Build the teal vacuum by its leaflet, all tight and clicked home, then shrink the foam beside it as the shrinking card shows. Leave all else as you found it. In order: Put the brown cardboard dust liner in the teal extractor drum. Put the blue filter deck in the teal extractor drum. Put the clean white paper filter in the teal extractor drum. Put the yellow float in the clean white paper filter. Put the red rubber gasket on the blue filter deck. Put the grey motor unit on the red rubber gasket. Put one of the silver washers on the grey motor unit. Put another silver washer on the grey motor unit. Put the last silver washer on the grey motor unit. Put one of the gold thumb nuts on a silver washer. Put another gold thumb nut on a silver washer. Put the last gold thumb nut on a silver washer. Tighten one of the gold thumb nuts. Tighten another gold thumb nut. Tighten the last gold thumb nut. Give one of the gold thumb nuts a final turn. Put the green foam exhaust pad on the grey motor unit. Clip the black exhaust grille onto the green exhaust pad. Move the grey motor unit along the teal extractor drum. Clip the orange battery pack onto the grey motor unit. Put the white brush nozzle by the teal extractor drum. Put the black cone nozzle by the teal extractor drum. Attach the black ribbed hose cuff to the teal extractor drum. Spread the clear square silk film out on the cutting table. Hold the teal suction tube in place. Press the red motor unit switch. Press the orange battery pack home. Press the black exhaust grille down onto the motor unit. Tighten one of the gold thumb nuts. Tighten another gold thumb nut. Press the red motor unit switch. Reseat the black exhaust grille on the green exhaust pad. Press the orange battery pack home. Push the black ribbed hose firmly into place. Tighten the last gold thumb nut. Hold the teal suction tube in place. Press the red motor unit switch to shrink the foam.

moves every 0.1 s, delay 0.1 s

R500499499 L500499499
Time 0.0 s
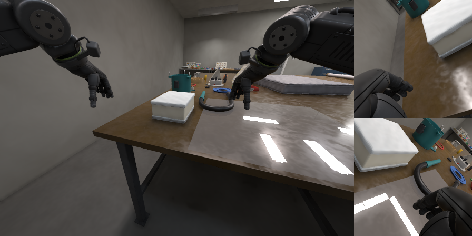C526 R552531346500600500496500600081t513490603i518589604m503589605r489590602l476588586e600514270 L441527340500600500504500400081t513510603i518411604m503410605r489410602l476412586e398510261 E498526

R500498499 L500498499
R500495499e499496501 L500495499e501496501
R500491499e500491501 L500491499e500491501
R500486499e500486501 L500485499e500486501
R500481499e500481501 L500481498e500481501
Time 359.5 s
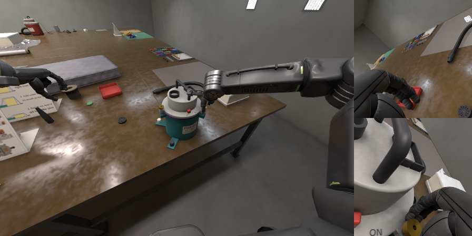C543 R532589361500600501521499598033t513520604i522564606m506566606r492534555l482533550e591525299 L397554339502597526493526404036t513485605i520437606m505437606r492467555l482467550e373539236 E492543

R518500503i498493499m499492498
R510500510i498491499m500499500
R501500514m501502500
R491500513i500499500m501503501
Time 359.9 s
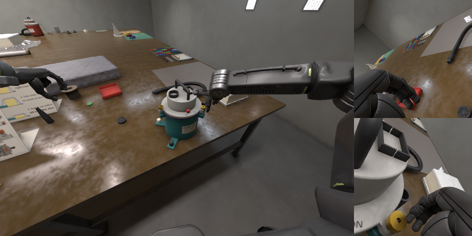C543 R537589363500600500521500598026t513520604i520558605m505557604r492534555l482533550e594526298 L397553339501596526493526404036t513485605i520437606m505437606r492467555l482467550e372539237 E492543

R484500509i500501500
R480499505
R479499503t502501500
R480499498t505503500i500501500e483495508
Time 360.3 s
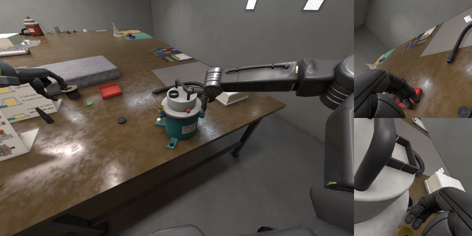C543 R532589366500600500521500598031t509516604i520559605m506559605r492534555l482533550e589526301 L397553339501597526493526404036t513485605i520437606m505437606r492467555l482467550e372539237 E492543

R484499493t505505500
R492500487t502502500
R501499483t500501500
R511499485t499500500
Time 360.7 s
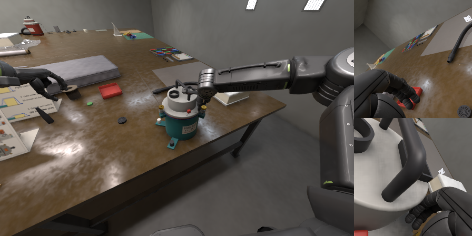C543 R527589364500600500521500598027t514520604i520559605m506559605r492534555l482533550e586525302 L397554339502597526493526404036t513485605i520437606m505437606r492467555l482467550e373539237 E492543

R518499489
R523500492
R525500493m498491498
R523500498m498489498
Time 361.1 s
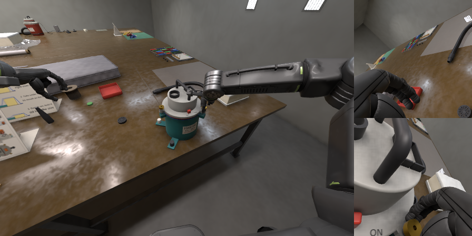C543 R532589361500600501521499598033t513520604i521564606m507566607r492534555l482533550e591525299 L397554339502597526493526404036t513485605i520437606m505437606r492467555l482467550e373539236 E492543

R519500503i498493500m498491498
R510500510i498491500m500498500
R501500514m500502500e491499506
R491500513i500499500
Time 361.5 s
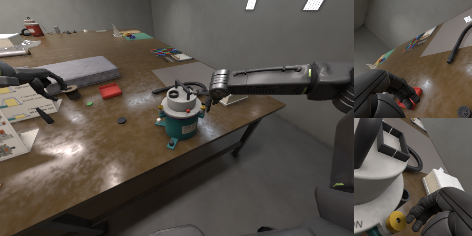C543 R537589364500600500521500598025t513520605i519558606m505557605r492534555l482533550e593526299 L397553339501597526493526404036t513485605i520437606m505437606r492467555l482467550e372539237 E492543

R484500509i500501500
R480499505
R479499503i500501500
R480499498t505503500
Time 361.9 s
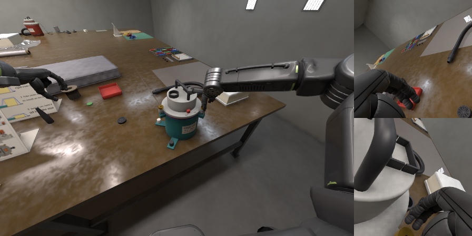C543 R532589366500600500521500598031t508516605i519559606m505559605r492534555l482533550e589526301 L397553339501597526493526404036t513485605i520437606m505437606r492467555l482467550e372539237 E492543

R484500493t505505500
R492500487t502502500
R502499484t500501500
R511499485t499499500
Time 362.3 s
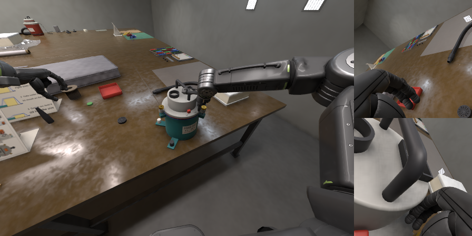C543 R527589364500600500521500598027t514520605i520559606m505559605r492534555l482533550e586525302 L397554339502597526493526404036t513485605i520437606m505437606r492467555l482467550e372539237 E492543

R518499489e514499491
R523500491
R525500493m499491499
R523500497m499490498
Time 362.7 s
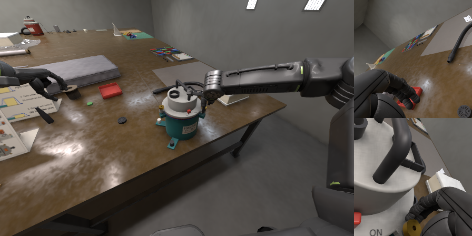C543 R532589361500600501521499598033t513519605i521564606m506566606r492534555l482533550e591525299 L397554339502597526493526404036t513485605i520437606m505437606r492467555l482467550e373539236 E492543

R518500502i499493499m500492499
R511500504i499491498m500499500
R505500504m500502501
Ri500499500
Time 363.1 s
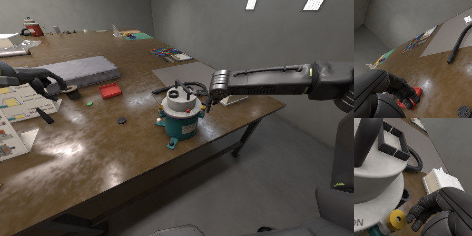C543 R537589362500600500521500598026t513519605i520558605m505557605r492534555l482533550e594526298 L397553339501597526493526404036t513485605i520437606m505437606r492467555l482467550e372539237 E492543

Ri500502501m500502500
hold
Ri500501500
R501499501
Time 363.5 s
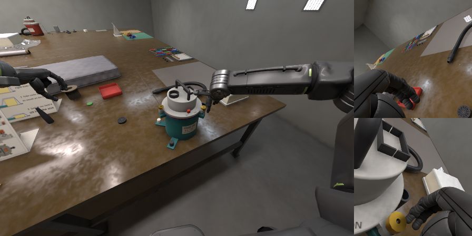C543 R537589363500600500521500598028t513519605i520559606m505559605r492534555l482533550e594526298 L397554339501597526493526404036t513485605i520437606m505437606r492467555l482467550e372539237 E492543

R498499507
R493499510
R487499509
R482499506
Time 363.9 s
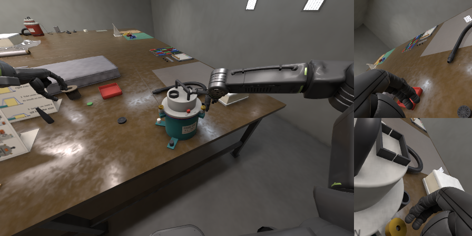C543 R536589365500600500521500598028t513519605i520559605m505560605r492534555l482533550e593526299 L397553339501597526493526404036t513485605i520437606m505437606r492467555l482467550e372539237 E492543

R480499504
R480499500t503502500e481495509
R482500495t504505500
R488500490
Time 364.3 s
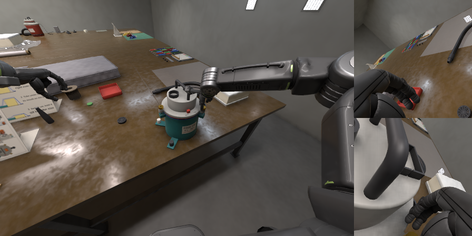C543 R529589366500600500521500598029t512518605i520559605m505560605r492534555l482533550e587526302 L397553339501597526493526404036t513485605i520437606m505437606r492467555l482467550e372539237 E492543

R497500484t501501500
R506499484
R515499487t500499500
R521500491
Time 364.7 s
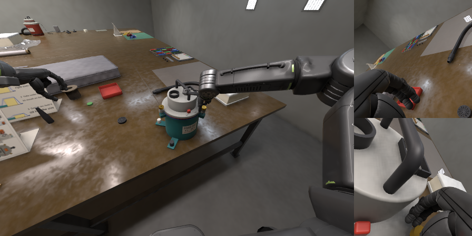C543 R529589362500600501521499598031t513519605i520559605m507566606r492534555l482533550e588524301 L397554339502597526493526404036t513485605i520437606m505437606r492467555l482467550e372539237 E492543

R525500492m498492499
R524500495m498489498
R521500500m499489498
R514500507i498491499m500495499
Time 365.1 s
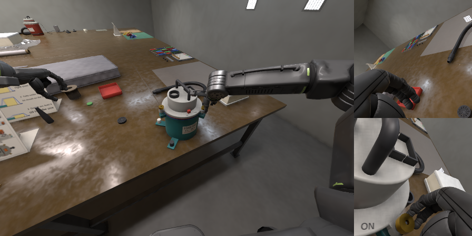C543 R535589360500600501521500598031t513519605i521566606m505559605r492534555l482533550e593525298 L397554339502597526493526404036t513485605i520437606m505437606r492467555l482467550e372539236 E492543

R506500513i498491499m500501500
R496500514i499497500e488498508
R487500511i500501500m500503500
R481499507
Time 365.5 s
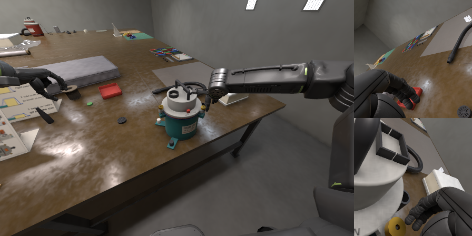C543 R536589365500600500521500598026t513519605i519557605m505558605r492534555l482533550e593526299 L397554339501597526493526404036t513485605i520437606m505437606r492467555l482467550e372539237 E492543

R479499504
R480499500
R483499495t504505499
R489500489
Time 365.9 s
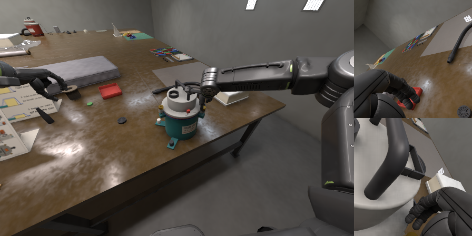C543 R529589367500600500521500598029t512518605i520559605m505559605r492534555l482533550e587525302 L397554339501597526493526404036t513485605i520437606m505437606r492467555l482467550e372539237 E492543

R497499484t500501499
R506499484t500499500
R515499487
R521500491e515500490
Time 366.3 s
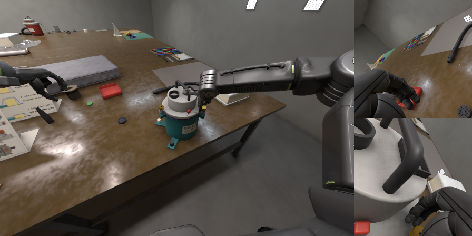C543 R528589362500600501521499598030t513519604i520559605m506565606r492534555l482533550e587525302 L397554339502597526493526404036t513485605i520437606m505437606r492467555l482467550e372539237 E492543

R524500492m499492499
R524500495m499489498
R521500500m499489498
R514499507i498490499m500495499
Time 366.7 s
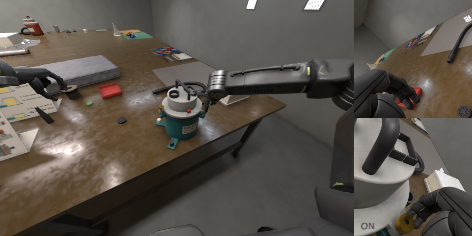C543 R535589360500600500521500598032t513519604i521566606m505559605r492534555l482533550e593525298 L397553339502597526493526404036t513485605i520437606m505437606r492467555l482467550e372539236 E492543

R505499513i499491499m500501500
R495500514i500498500m500503501
R487500511i500501500m500503501
R482500507
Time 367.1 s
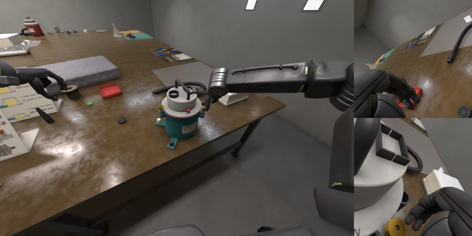C543 R536589365500600500521500598027t513519604i520557605m505558605r492534555l482533550e593526299 L397553339501597526493526404036t513485605i520437606m505437606r492467555l482467550e372539237 E492543

R480499504
R480499500t503503500i500501500
R482500495e486495506
R489500490
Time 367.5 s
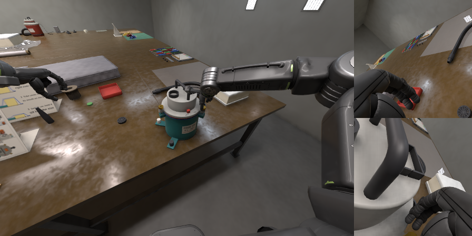C543 R529589367500600500521500598029t512518604i520559605m505559605r492534555l482533550e587525302 L397553339501597526493526404036t513485605i520437606m505437606r492467555l482467550e372539237 E492543

R497499485t500501500
R506499484
R515499487
R521500490
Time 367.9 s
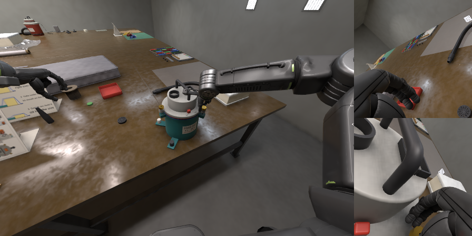C543 R528589362500600501521499598030t513520604i520559605m506564606r492534555l482533550e587524301 L397554339502597526493526404036t513485605i520437606m505437606r492467555l482467550e372539237 E492543

R525500491m499492498
R524500495m498489497
R521500500m499489497
R514500507i498490499m500496499
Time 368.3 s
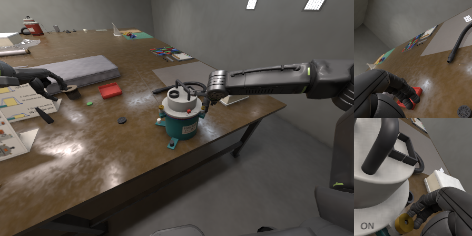C543 R535589360500600500521500598031t513520604i521566606m505559605r492534555l482533550e593525298 L397554339501597526493526404036t513485605i520437606m505437606r492467555l482467550e372539236 E492543

R505500513i499491499m500501501
R495500514i500498500m500503501
R487500511i500501500e483496510
R482499507
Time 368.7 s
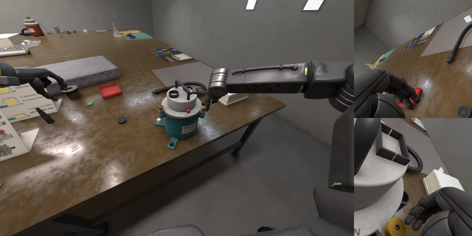C543 R536589365500600500521500598026t513520604i520557605m505558605r492534555l482533550e593526299 L397553339501597526493526404036t513485605i520437606m505437606r492467555l482467550e372539237 E492543

R480499504
R480499500i500501500
R482499495t505504500
R487500493
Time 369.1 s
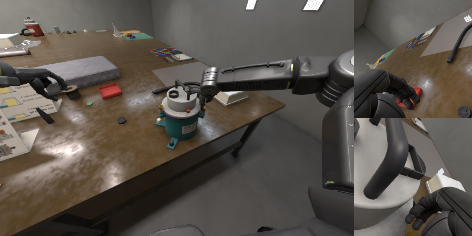C543 R529589367500600500521500598029t512518604i520559605m505559605r492534555l482533550e587525302 L397553339501597526493526404036t513485605i520437606m505437606r492467555l482467550e372539237 E492543

Rt501501500
hold
R501499497t499500500
hold
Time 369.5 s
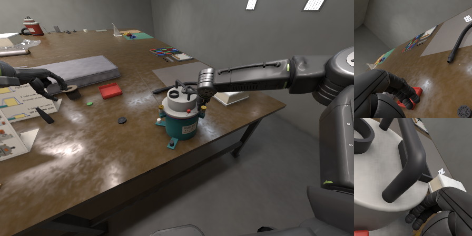C543 R527589365500600500521500598027t513520604i520559605m505559605r492534555l482533550e585524303 L397554339501597526493526404036t513485605i520437606m505437606r492467555l482467550e372539237 E492543

hold
R503500494
R505500489
R512500488
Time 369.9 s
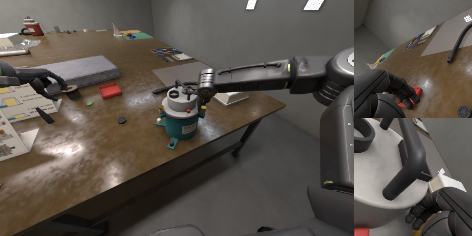C543 R527589364500600500521500598027t513520604i520559605m505559605r492534555l482533550e586524302 L397554339502597526493526404036t513485605i520437606m505437606r492467555l482467550e372539237 E492543

R518500490
R523500491
R525500492m499492499e515501490
R522500497m499490498
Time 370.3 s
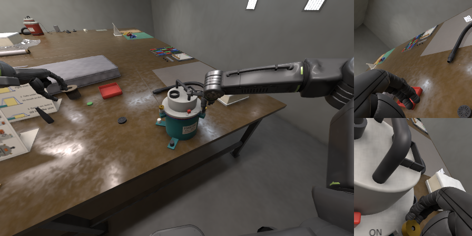C543 R533589361500600501521499598033t513520604i521564606m506565606r492534555l482533550e591525299 L397554339502597526493526404036t513485605i520437606m505437606r492467555l482467550e373539236 E492543

R518500504i498492499m500492498
R509499511i499491500m500499500
R501500514i500495500m500502501
R491500513i501500500m500503501
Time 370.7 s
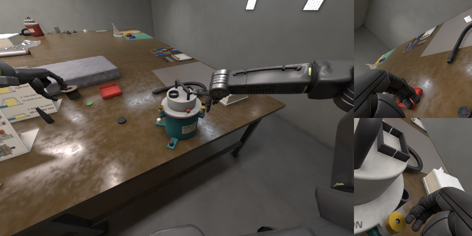C543 R537589364500600500521500598026t513519604i520558605m505558605r492534555l482533550e593526299 L397553339501597526493526404036t513485605i520437606m505437606r492467555l482467550e372539237 E492543

R484500509i500501500
R480499505i500502500
R479498503t502501500
R480499498t505503500
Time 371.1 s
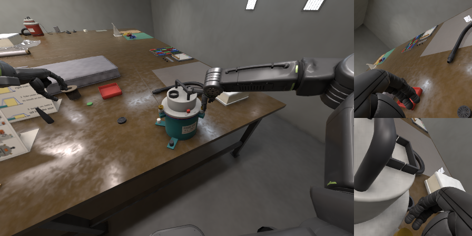C543 R532589366500600500521500598031t508515605i520559605m505559605r492534555l482533550e589525301 L397553339501597526493526404036t513485605i520437606m505437606r492467555l482467550e372539237 E492543

R484500493t505505500
R492500487e496495500
R502499483t500501500
R511499485500500500500
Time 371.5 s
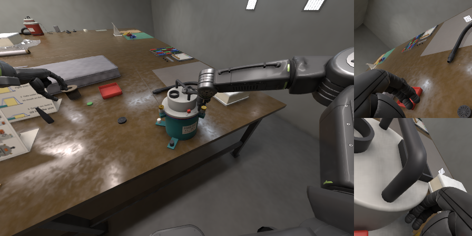C543 R527589364500600500521500598027t514520605i520559605m505559605r492534555l482533550e586525302 L397554339502597526493526404036t513485605i520437606m505437606r492467555l482467550e372539237 E492543

R518499489
R523500492
R525500493m498491498
R523500498m499489498
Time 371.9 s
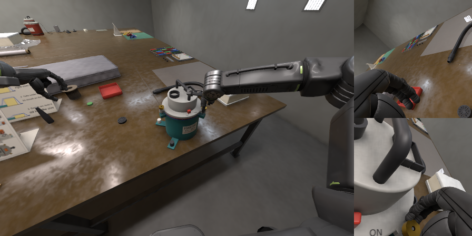C543 R532589361500600500521500598033t513520605i521564606m506566607r492534555l482533550e591524299 L397554339502597526493526404036t513485605i520437606m505437606r492467555l482467550e373539236 E492543

R518500503i498493499m499492498
R510499510i498491499m500499500
R501500514m500502501
R491500513i500499500m501503501
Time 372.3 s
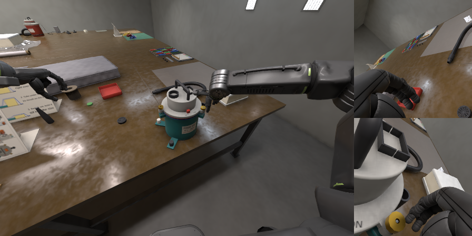C543 R537589363500600500521500598026t513520605i520558605m505557605r492534555l482533550e594526298 L397553339501596526493526404036t513485605i520437606m505437606r492467555l482467550e372539237 E492543

R484500509i500502500e481496511
R480499505
R479499503
R480499498t505503500
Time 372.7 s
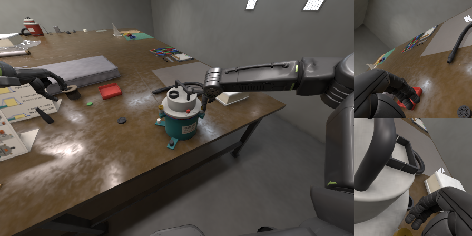C543 R531589367500600500521500598032t509515605i520559605m506559606r492534555l482533550e587525302 L397554339501597526493526404036t513485605i520437606m505437606r492467555l482467550e372539237 E492543

R484500493t505505499
R493500487t502502499
R502499484t500501500
R511499485t499499500
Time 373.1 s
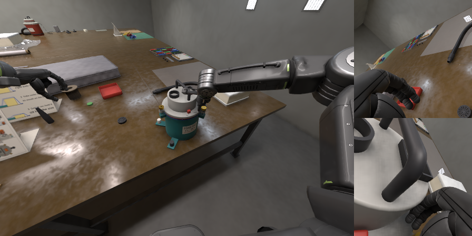C543 R527589364500600500521500598027t514520604i520560605m506559606r492534555l482533550e586524302 L397554339502597526493526404036t513485605i520437606m505437606r492467555l482467550e372539237 E492543

R518499489
R522500492
R525500493m498491498
R523500497i500497500m498489497e512502492
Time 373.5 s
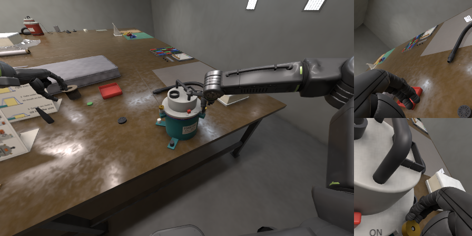C543 R532589361500600500521500598034t513519604i521564606m507566607r492534555l482533550e591525299 L397554339502597526493526404036t513485605i520437606m505437606r492467555l482467550e373539236 E492543

R518500503m498492497e506501496
R509499510i499491499m500499499
R501499515m500502501
R491500513i500499500
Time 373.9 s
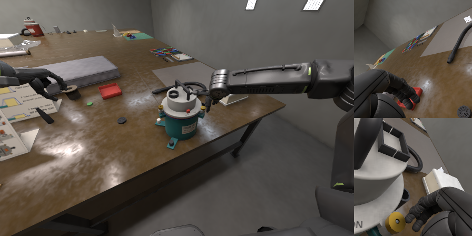C543 R537589363500600500521500598026t513519604i520558605m505557604r492534555l482533550e593525298 L397553339501596526493526404036t513485605i520437606m505437606r492467555l482467550e372539237 E492543

R484501509i500502500m500502501
R480500505
R479499503i500501500
R481499498t504504500
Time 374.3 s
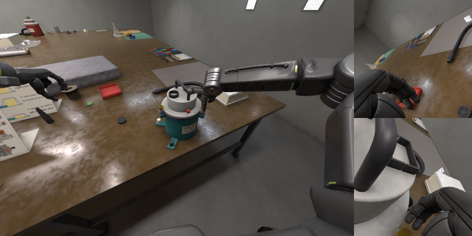C543 R531589367500600500521500598032t510515604i520559605m505559605r492534555l482533550e587525302 L397553339501597526493526404036t513485605i520437606m505437606r492467555l482467550e372539237 E492543

R485500493t504506500
R493500487t501502500
R501499483e504495495
R511498485
